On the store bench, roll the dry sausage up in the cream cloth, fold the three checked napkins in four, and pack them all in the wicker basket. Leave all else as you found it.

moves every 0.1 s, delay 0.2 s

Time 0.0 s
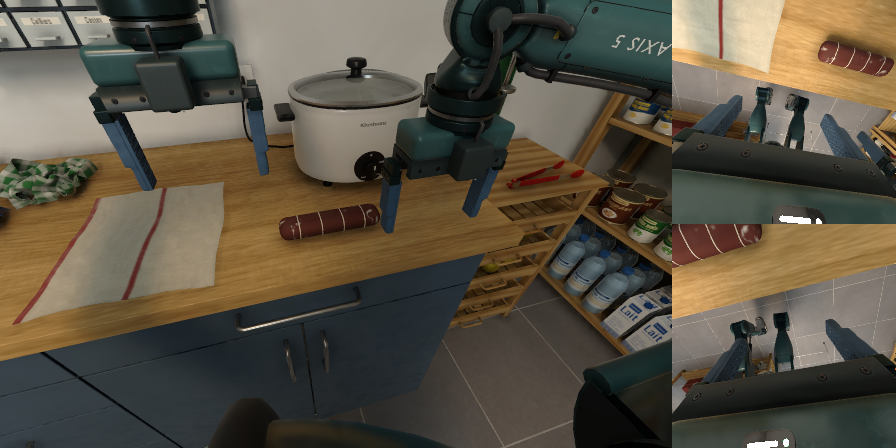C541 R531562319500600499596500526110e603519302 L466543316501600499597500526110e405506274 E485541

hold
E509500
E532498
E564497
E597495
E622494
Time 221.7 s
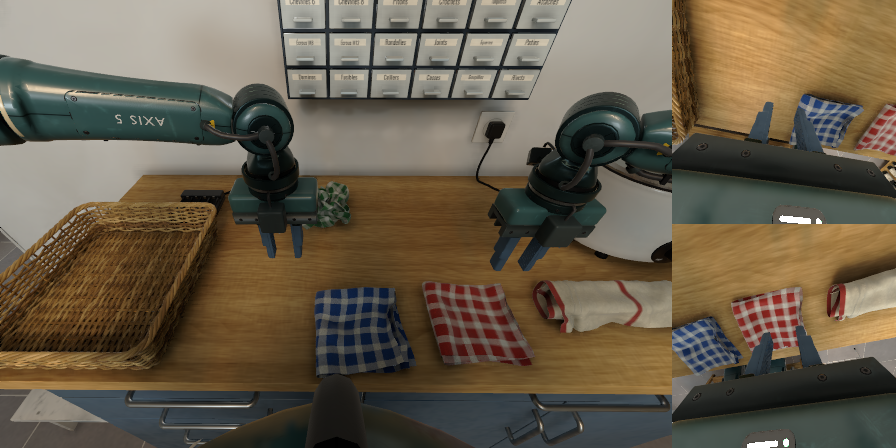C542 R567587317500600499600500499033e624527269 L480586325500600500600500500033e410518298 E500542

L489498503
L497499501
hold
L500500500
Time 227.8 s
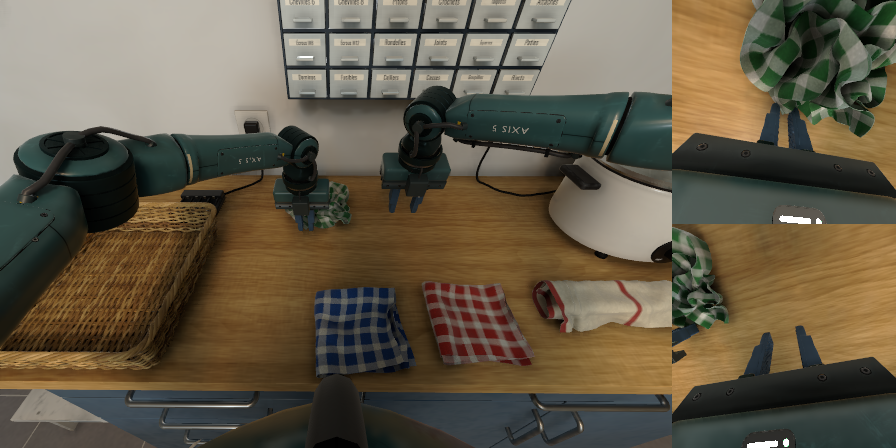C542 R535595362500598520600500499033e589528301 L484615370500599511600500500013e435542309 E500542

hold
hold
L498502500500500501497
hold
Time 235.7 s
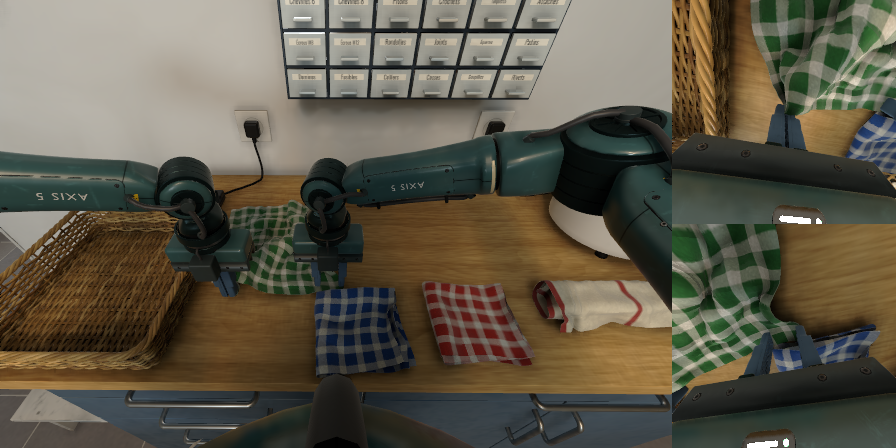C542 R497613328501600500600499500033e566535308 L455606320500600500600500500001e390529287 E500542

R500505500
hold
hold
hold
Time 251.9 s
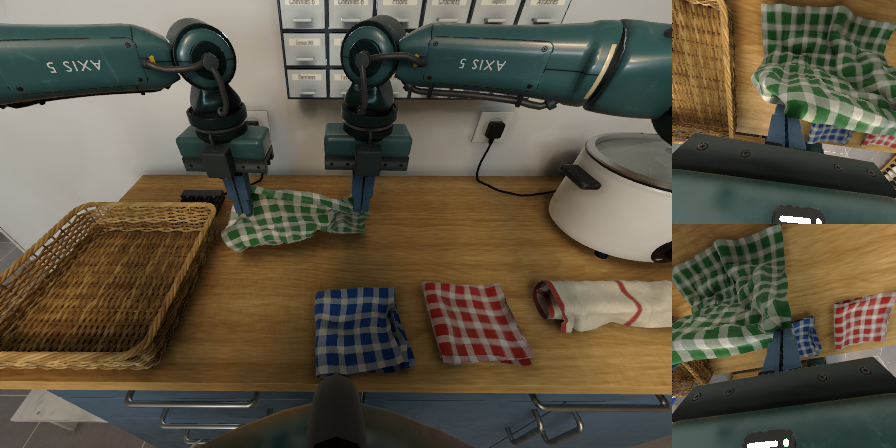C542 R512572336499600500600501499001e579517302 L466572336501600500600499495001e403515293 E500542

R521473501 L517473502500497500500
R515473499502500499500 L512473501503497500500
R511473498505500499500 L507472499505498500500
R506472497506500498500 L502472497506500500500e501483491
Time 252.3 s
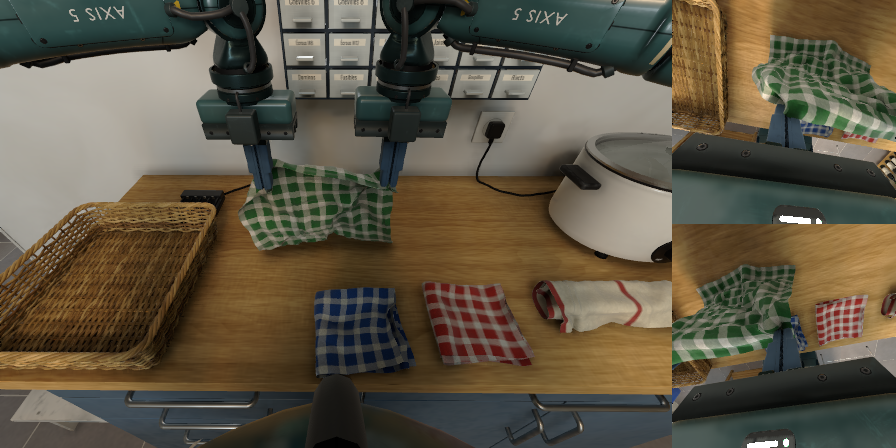C542 R521561337499600500600501499001e585512298 L475561337500600500600500499001e411509295 E500542

R503472496506500498500 L499472497507500500500
R502474496506500499500 L498474497507499501500
R502478497506500499500 L498478498506499501500
R502485498 L499484499
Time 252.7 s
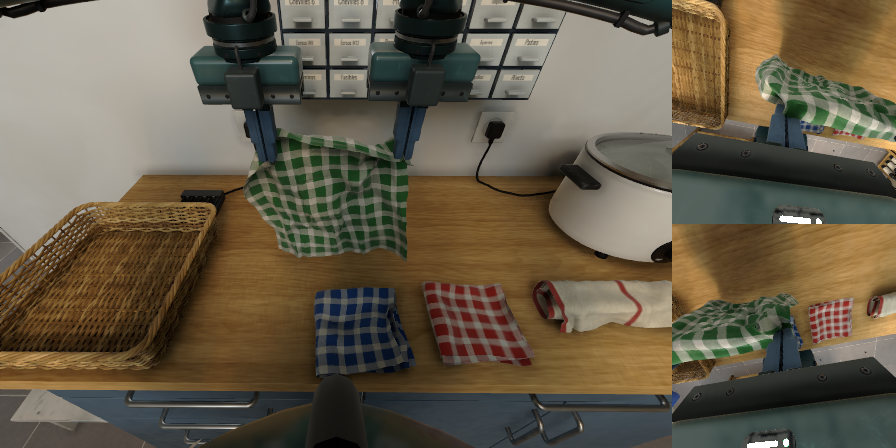C542 R523549336500600508600500499001e587507294 L478549336501600509600499499001e412503292 E500542

R502491499 L498490499
R501496500
hold
hold
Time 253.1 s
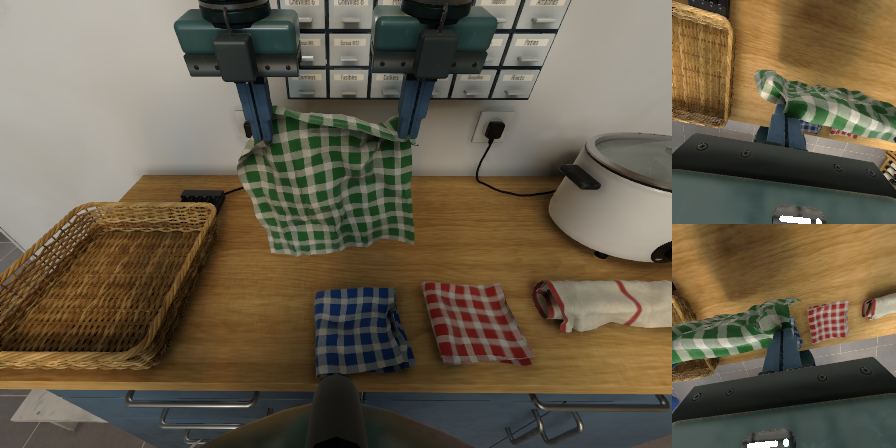C542 R523541335500599513600500499001e587503292 L478541335500599514600500499001e413499290 E500542

hold
hold
hold
hold
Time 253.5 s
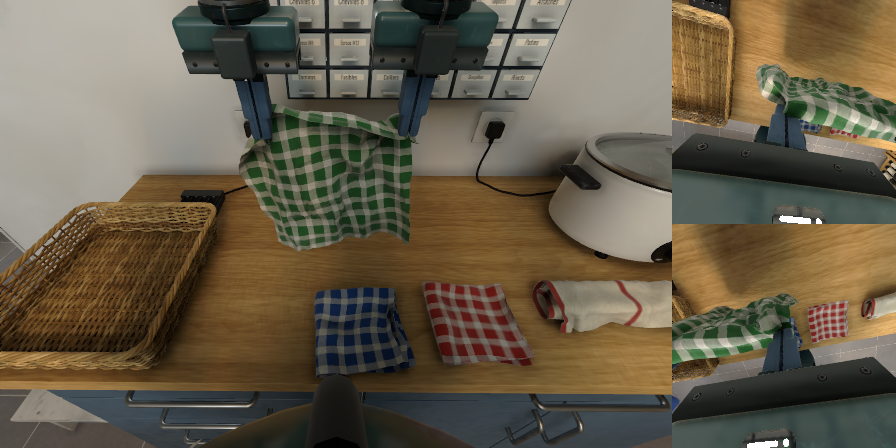C542 R523541335500599513600500499001e587503292 L478541335500599514600500499001e412499290 E500542

hold
hold
hold
hold
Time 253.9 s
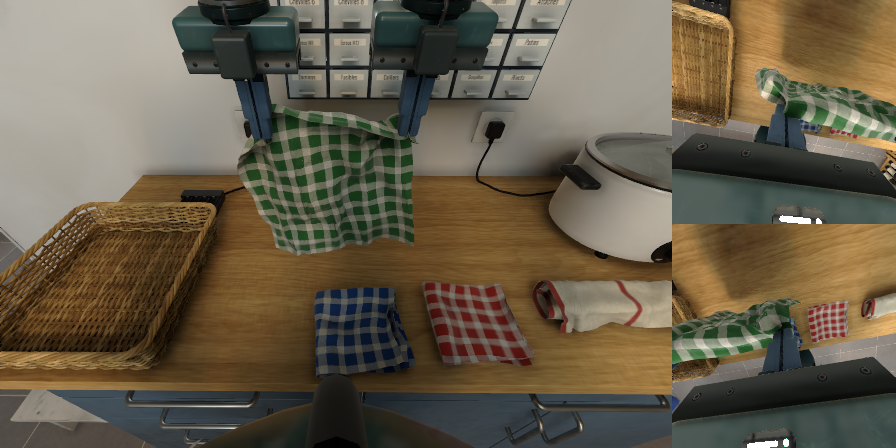C542 R523541335500599513600500499001e587503292 L478541335500599513600500499001e413499290 E500542

hold
hold
hold
hold
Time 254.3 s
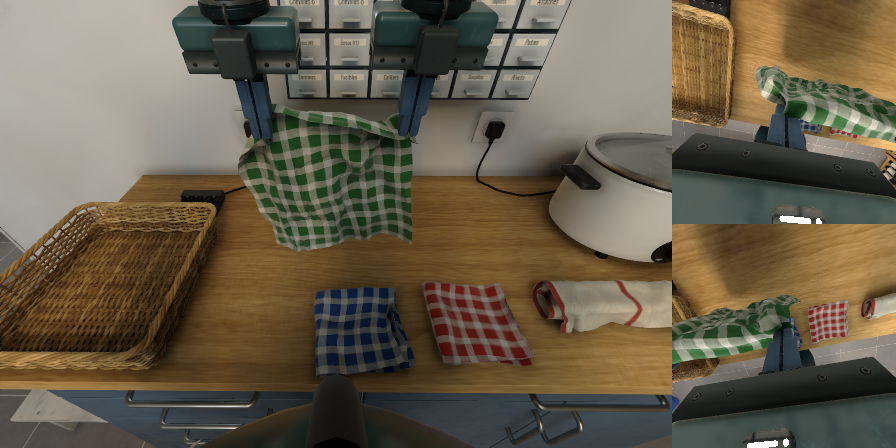C542 R523541335500599513600500499001e587503292 L478541335500599513600500499001e413499290 E500542

hold
hold
hold
hold
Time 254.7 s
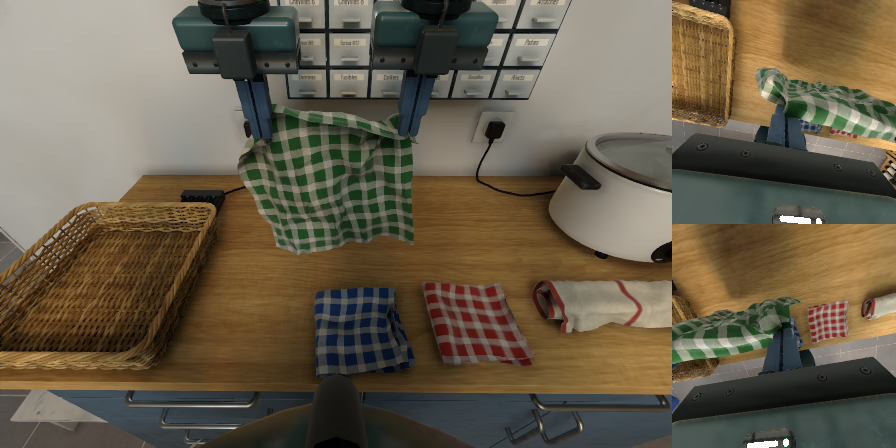C542 R523541335500599513600500499001e587503292 L478541335500599513600500499001e413499290 E500542

hold
hold
hold
hold
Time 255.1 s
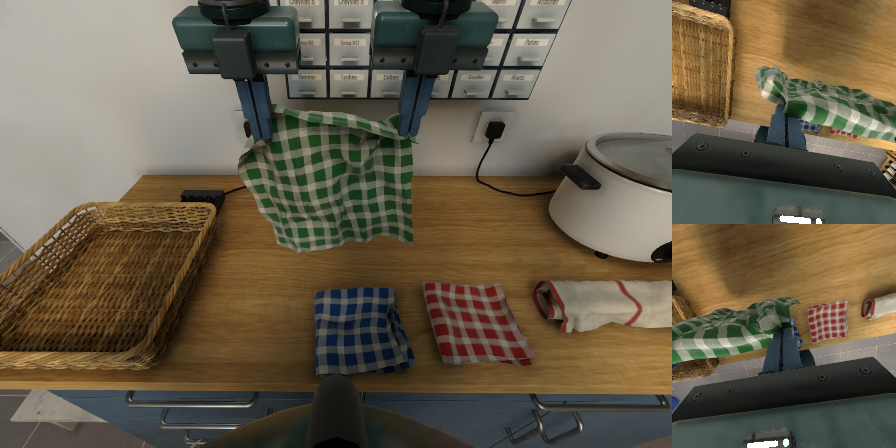C542 R523541335500599513600500499001e587503292 L478541335500599513600500499001e413499290 E500542

hold
hold
R501511500 L499505501
R500521500 L500511501
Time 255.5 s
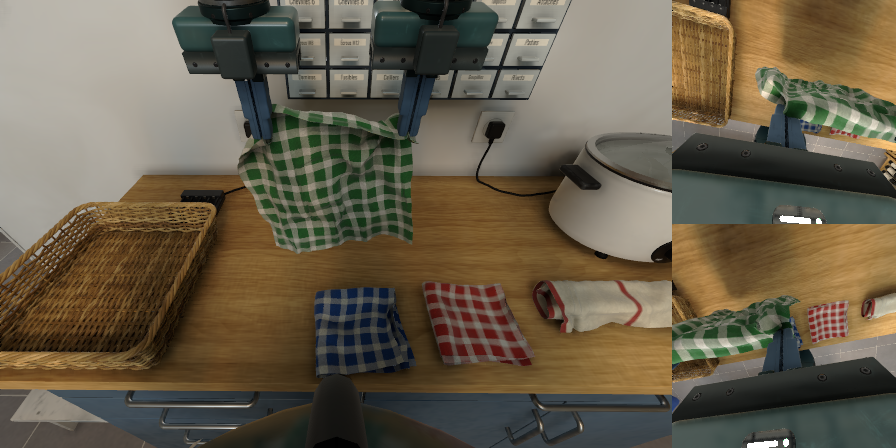C542 R523541335500599513600500499001e587503292 L478541335500599513600500499001e413499290 E500542

R500525501e504507502 L500515502
R499525501e503506502 L501515502
R499524502 L501515501
R499523503 L501514502
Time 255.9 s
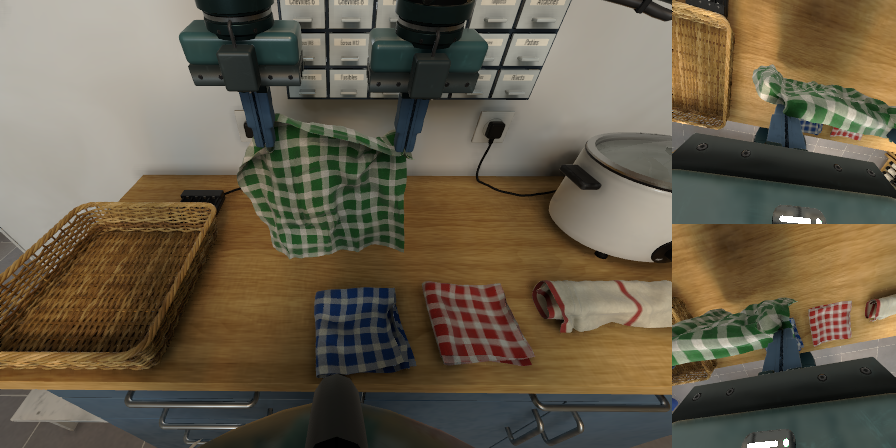C542 R523548335500599513600500499001e588506293 L478545335500599514600500499001e412501291 E500542

R499520503 L500514504
R500517504 L500513505
R500514506 L500513506
R500513508501500500500 L500512508
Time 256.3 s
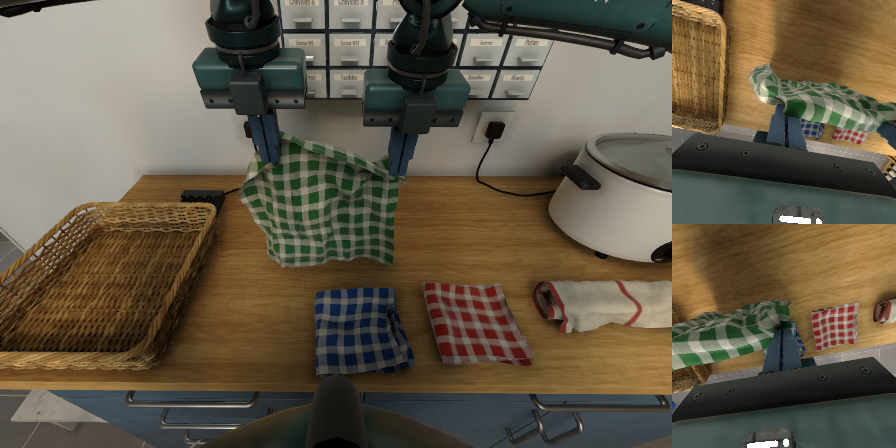C542 R522558336501599513600500499001e588510295 L479552337500599514600500500001e412504293 E500542

R500513511 L499513511501500500500
R500513513502499500500 L499513513502500500500
R500512514503500500500 L499512514503500500500
R501512515503500500500 L500512515503500500500e503503503
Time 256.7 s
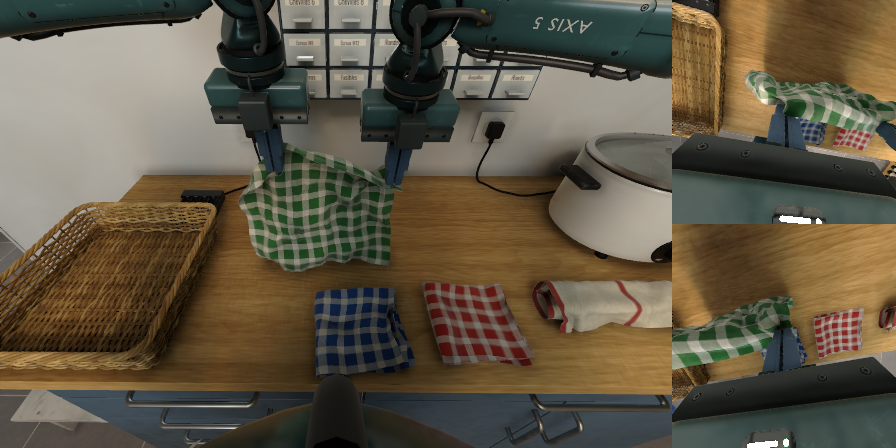C542 R522564340500599514600500499001e588513297 L479557341500599515600500500001e413507295 E500542

R501511517503500500500 L500513516503500500500
R501512517503500500500 L500513517504500500500
R501512517504500500500 L499513517504500500500
R501511517504500499500 L499513517504500500500
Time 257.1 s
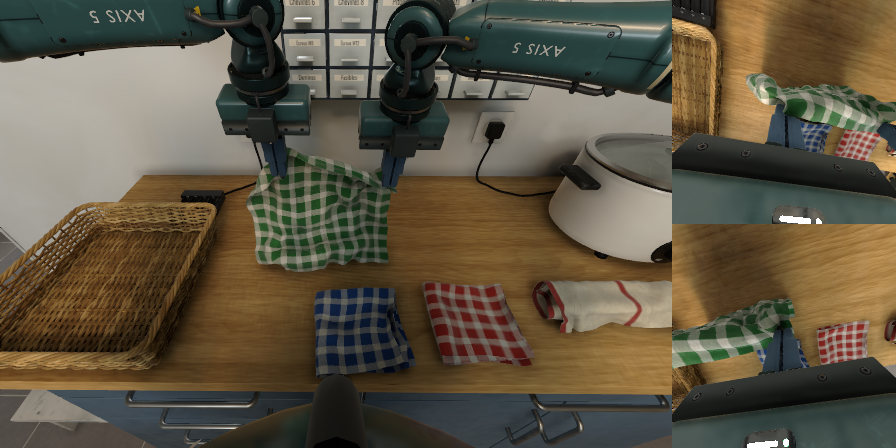C542 R522568346500598518600500499001e587515298 L479562346500598518600500500001e414508296 E500542

R501510517504500499500 L499512517504500500500
R500510516504500500500 L499512517504499500500
R500510516504500500500 L499512516504499500500
R501510516504500500500 L499511516504500500500
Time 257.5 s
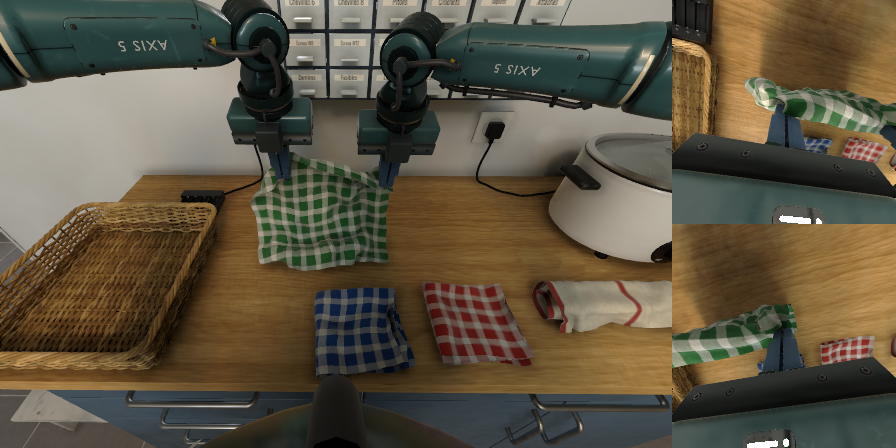C542 R522573354501597523600500499001e585518300 L479568354500597524600500499001e416512298 E500542

R501509516504500500500 L499511516504500500500
R501508516504500500500 L499511516504500499500
R501509516504500500500 L499511516503500500500
R501509515503500499500 L499510516503500500500
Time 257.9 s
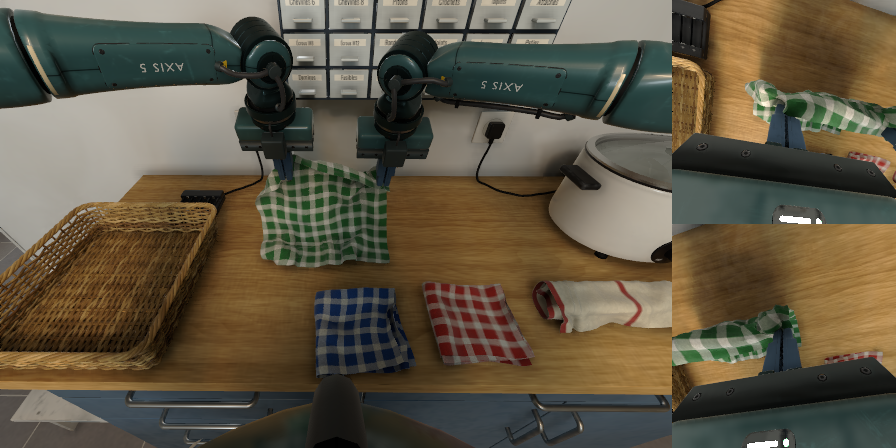C542 R522578362500595530600500499001e583521302 L479574362500595530600500500001e417516301 E500542

R501508516503500499500 L499511516504500500500
R501508516504500500500 L499511516504500500500
R501509517504500500500 L499511517504500500500
R501508518504500500500 L499510518504500500500
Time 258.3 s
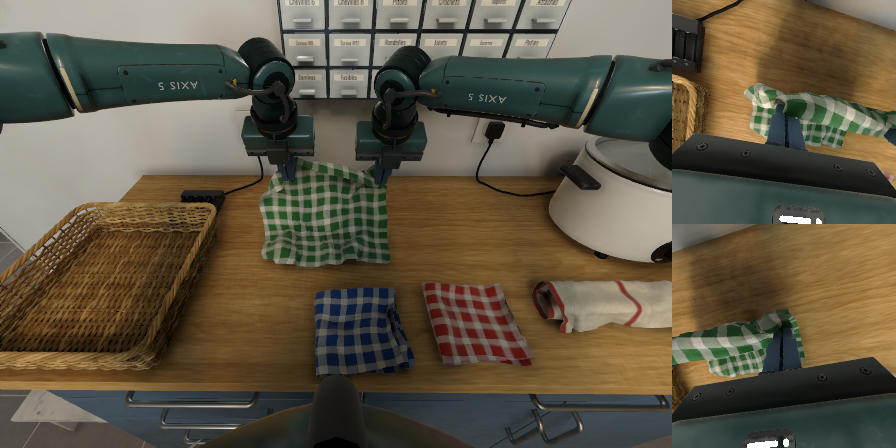C542 R522581368500594534600500499001e581523303 L478578368500594534600500500001e419518302 E500542

R501508519504500500500 L499510519504500500500
R501508519504500500500 L499511519504499500500
R501507519504500499500 L499511519504499500500
R502507518504500499500 L499510518504500500500
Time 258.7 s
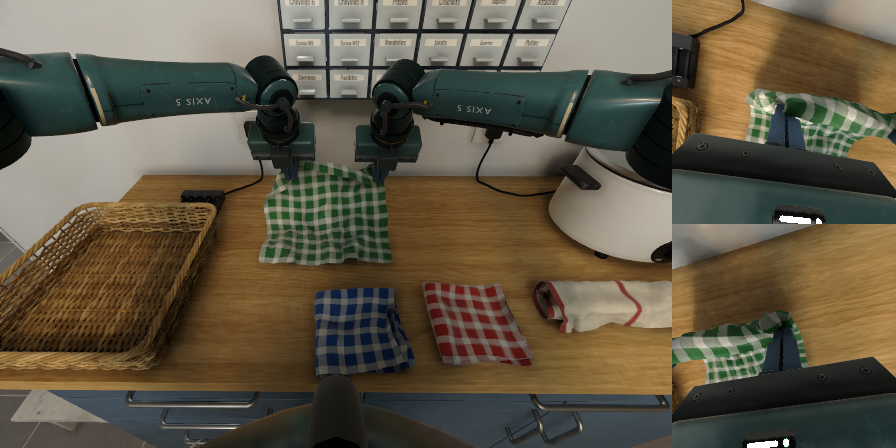C542 R523585377500592540600500499001e578527305 L478584377500592540600500500001e423523304 E500542

R501504511 L499505512
R501501504
L499499500
hold
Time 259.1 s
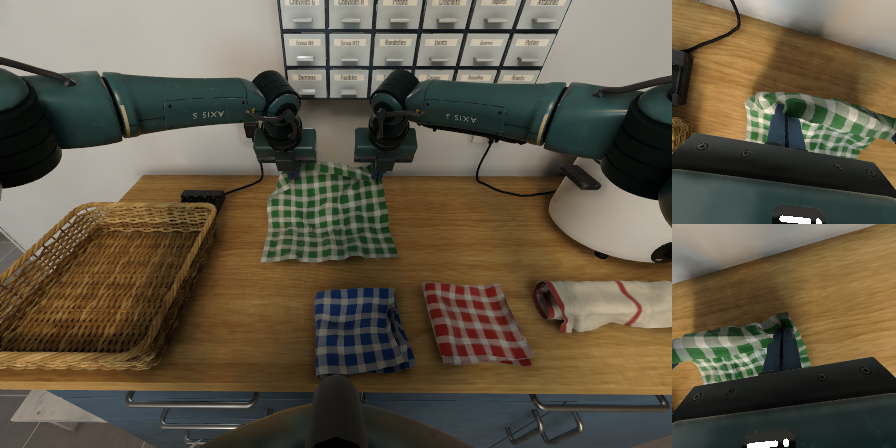C542 R523588382500590543600500500001e575529306 L478587383500590543600500500001e425526305 E500542

hold
R501501492496500500500e501496499 L499502490496500500500
R501502484491500500500 L499503480492500500500e496495498
R501502480489500500500 L499504477490499500500
